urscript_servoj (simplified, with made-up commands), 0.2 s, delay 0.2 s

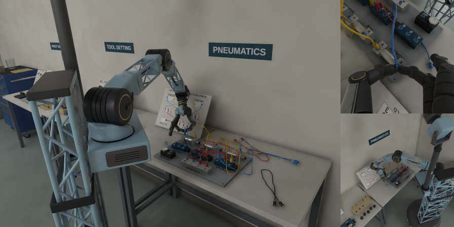R joints -55 77 -1 56 -11 82 -105, 513 553 71, -15 -57 -81, -97 26 -1, 4, tips 0 -16 159, 30 94 176, 0 12 161, -30 94 177. Torso joints 662. Camera 58 -880 795, 23 90 -37, 96 -27 -6
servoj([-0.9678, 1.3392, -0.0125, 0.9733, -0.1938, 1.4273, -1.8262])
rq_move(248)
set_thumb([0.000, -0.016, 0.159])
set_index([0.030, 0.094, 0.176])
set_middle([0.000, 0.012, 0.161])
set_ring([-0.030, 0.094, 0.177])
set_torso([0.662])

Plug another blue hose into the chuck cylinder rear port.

servoj([-0.9653, 1.3406, -0.0126, 0.9724, -0.1951, 1.4264, -1.8280])
rq_move(244)
set_thumb([0.000, -0.017, 0.159])
set_index([0.030, 0.093, 0.177])
set_middle([0.000, 0.013, 0.161])
set_ring([-0.030, 0.093, 0.176])
